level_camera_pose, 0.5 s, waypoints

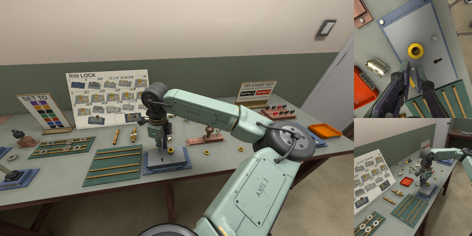R -68 435 356, 0 100 0, -29 0 -96, 13. Base. Camera 490, 0 61 79, 100 0 0
R483609339500600500471500404013 B500500500

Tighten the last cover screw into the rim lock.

R483609337500600500578500438013
